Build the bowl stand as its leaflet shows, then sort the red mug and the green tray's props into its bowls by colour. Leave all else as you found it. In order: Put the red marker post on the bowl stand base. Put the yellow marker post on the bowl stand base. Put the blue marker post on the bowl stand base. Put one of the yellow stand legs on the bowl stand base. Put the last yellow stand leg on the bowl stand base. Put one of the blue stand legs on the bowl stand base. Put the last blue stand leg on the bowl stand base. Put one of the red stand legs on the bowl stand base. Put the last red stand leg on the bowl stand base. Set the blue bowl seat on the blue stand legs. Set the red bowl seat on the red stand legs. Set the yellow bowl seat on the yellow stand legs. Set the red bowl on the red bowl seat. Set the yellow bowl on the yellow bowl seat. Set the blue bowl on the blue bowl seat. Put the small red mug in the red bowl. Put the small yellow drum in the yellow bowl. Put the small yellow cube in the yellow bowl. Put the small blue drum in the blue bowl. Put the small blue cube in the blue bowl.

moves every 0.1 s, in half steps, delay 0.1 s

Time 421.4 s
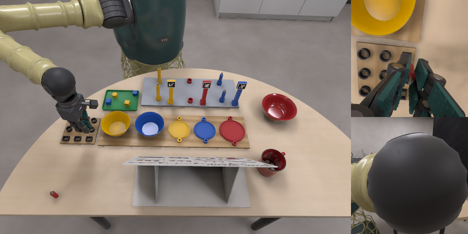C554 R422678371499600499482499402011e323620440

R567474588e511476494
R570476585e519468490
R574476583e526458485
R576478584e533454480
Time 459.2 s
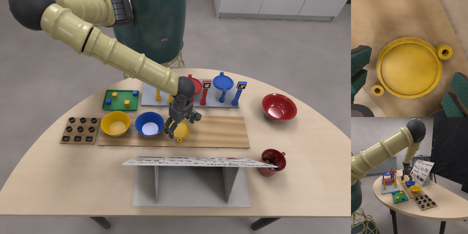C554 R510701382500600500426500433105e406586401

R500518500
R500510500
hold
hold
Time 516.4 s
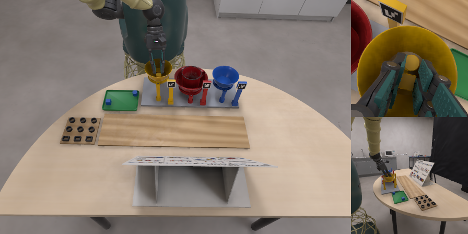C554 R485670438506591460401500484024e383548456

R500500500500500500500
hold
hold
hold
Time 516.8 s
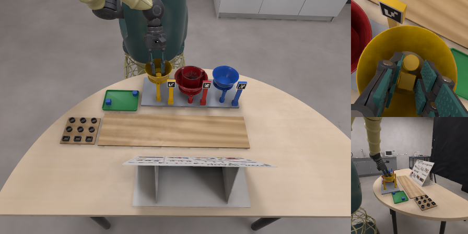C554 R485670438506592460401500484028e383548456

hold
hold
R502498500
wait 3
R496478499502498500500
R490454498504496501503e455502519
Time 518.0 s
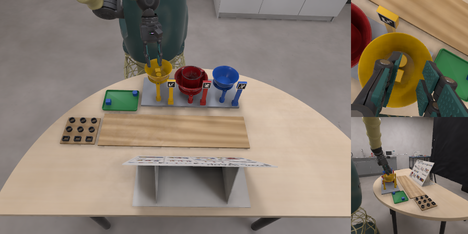C554 R479655435507595470403500475033e360556460

R445476480527476510500
R443500478525476509500
R447538480522480511500
R455568482518484510500e479552463
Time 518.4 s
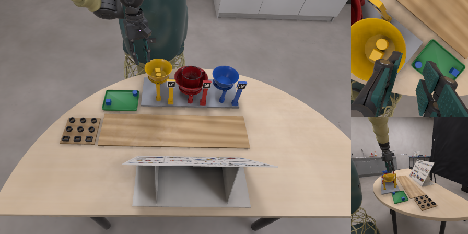C554 R467652431505599489409500459033e347567457

R470588487514486509500e491552455
R477598491509490506500e501544455
R487600495505496503500e509536459
R494598499503498503500e513534458
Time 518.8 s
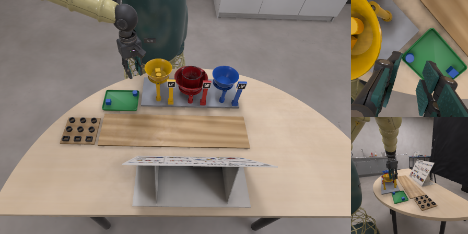C554 R460671428500600499413500451033e347578448

R498594500e515532460
R500582500e516530465
R500562500
R500542500
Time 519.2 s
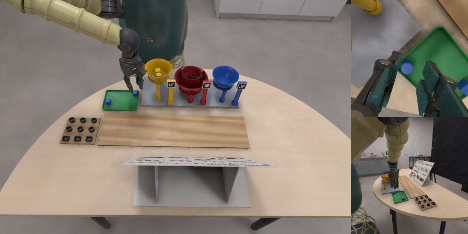C554 R459691428499600501413500450033e350584440

R500520500498500500503
R502506502500500500503
hold
hold
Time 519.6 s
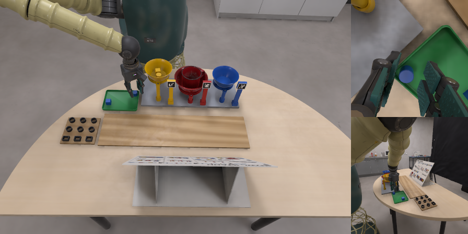C554 R459695428499600501413500450036e351585439

hold
hold
R500508498
R500516498498500500500
R502520498
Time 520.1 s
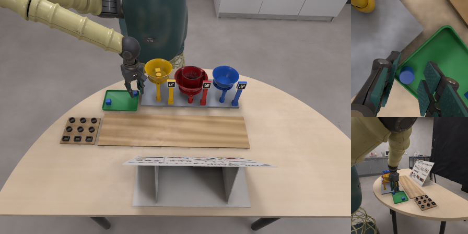C554 R459696428500600500413500450036e352585438

R502518500e500514490
R500512500e497512493
R498508500
hold
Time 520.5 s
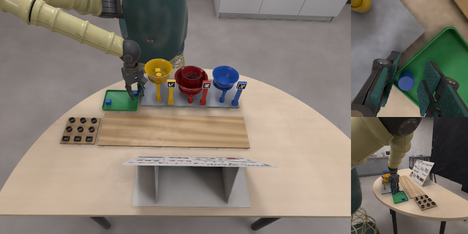C554 R459699428500600500413500450036e352587437

hold
R500500500500500500464
hold
hold
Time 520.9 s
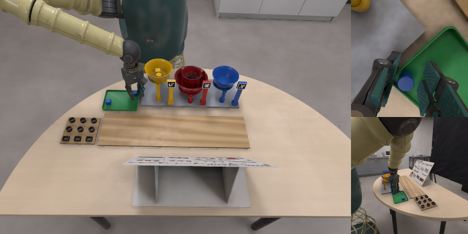C554 R459699428500600500413500450023e352587437

hold
hold
hold
R502472502
R502442502
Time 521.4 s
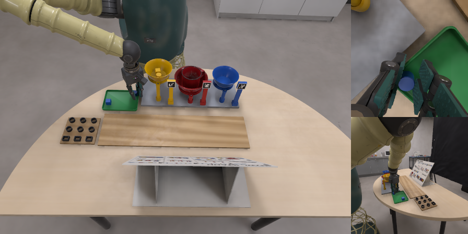C554 R459699428500600500413500450022e352586438

R502416502e480470535
R504402501e479470539
R510394500e488462538
R518394502e499460533
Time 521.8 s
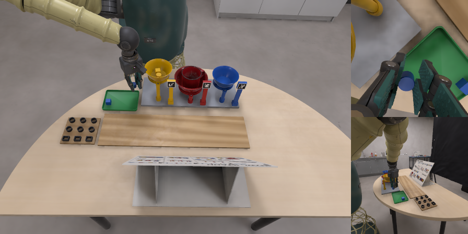C554 R460680428500600500413500450022e348579446

R530396502e513458525
R540402503e527458518
R554406504e543456509
R569416504e555456500
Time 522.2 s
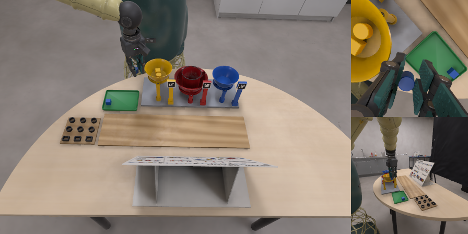C554 R467658429500600500413500450022e353569451

R581428505e570456490
R591442507e581460485
R599456507e590464482
R605468508e596470480
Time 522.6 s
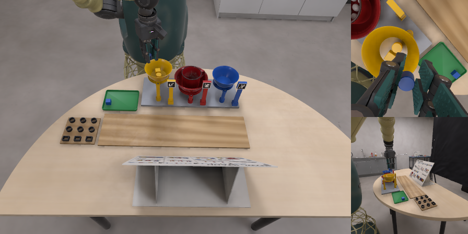C554 R485643430499600500413499450022e371560448

R607480507e601476479
R607492507e603480479
R609504509e605488478
R609512509e605494478
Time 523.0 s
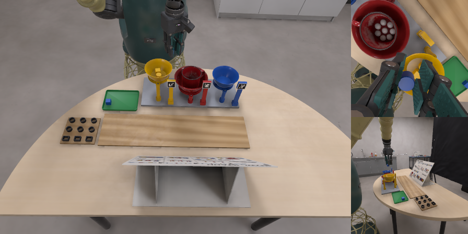C554 R508640432499600500413499450022e393556443

R607522507e605500479
R605528506e604504481
R603536508e604510483
R601544507e601516485
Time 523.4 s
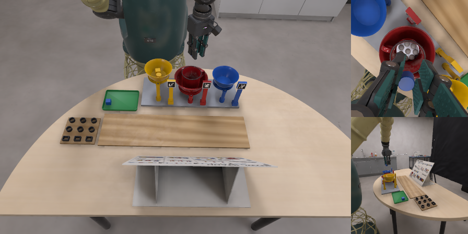C554 R531645434499600500413499450022e417556439

R595552506e597522486
R591558505e597526486
R583568505e591532487
R574578506e583536485
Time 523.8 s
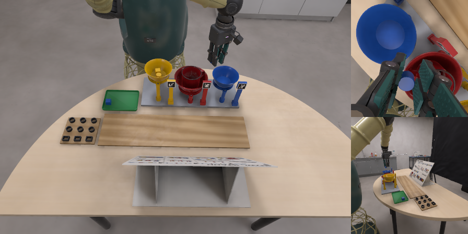C554 R551656436499600500413499450022e439562437

R553586503
R531588500
R512572501500500498500e528528485
R502550498e513522486
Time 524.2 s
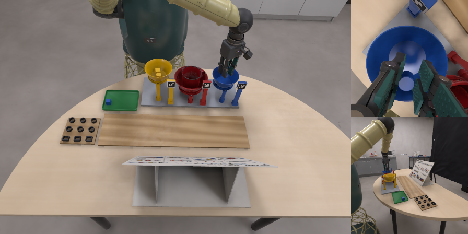C554 R561674437499600500413499450022e450569434

R498526500e506512493
hold
R500500500
hold
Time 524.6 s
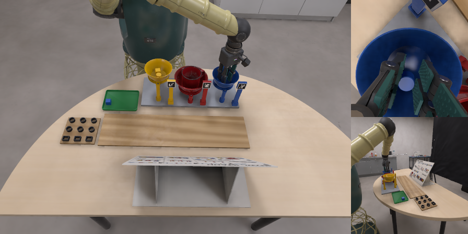C554 R561679437499600500413500450022e451570433

hold
hold
R500500500500500500514
R500500500500500500508
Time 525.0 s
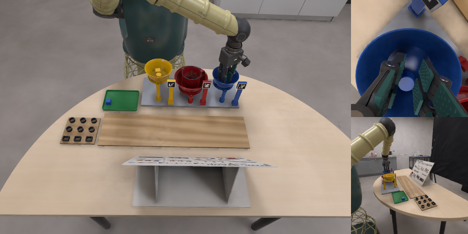C554 R561679437500600500413500450024e451570433

hold
hold
hold
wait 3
R496472499
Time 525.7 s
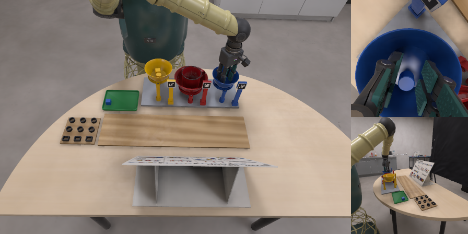C554 R561679437500600500413500450030e451570433

R488444499500498500500
R466424497502492500500e449478501
R440422493505486503500e426484492
R419432487507480506500e410490489
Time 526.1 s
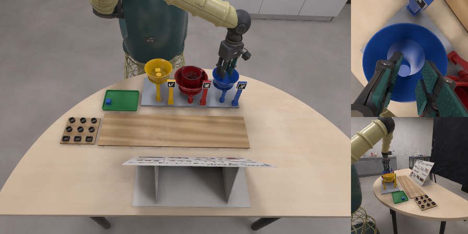C554 R556667436499600501415500447030e440566434

R406446488507478506500e404496488
R398456488509476508500e403500487
R395466486509474508503e404504490
R393474485509474508500e404510492
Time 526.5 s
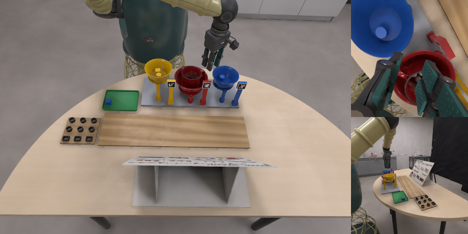C554 R536655433495600506426500433030e419565431

R390480487508474510503e405512494
R388486486506474509500e409514497
R389490484506474509500e410516499
R389494484506474511500e414518502
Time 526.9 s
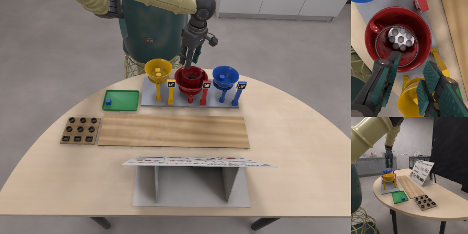C554 R512651430489599509440500420035e398568431

R389500484506472511503e415520506
R390504487506472511500e416522509
R390508487506474511500e418524511
R391512485504474511500e419524513
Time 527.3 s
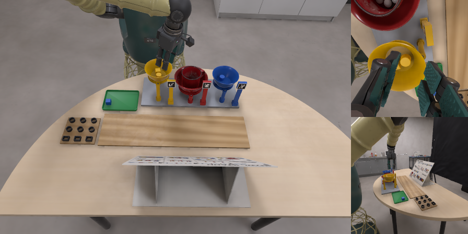C554 R488651426480598510457500410038e379573433

R389518484504474511500e419526515
R391524485504474511500e421528518
R393530485503474513500e422532518
R395536486501474513500e426536519
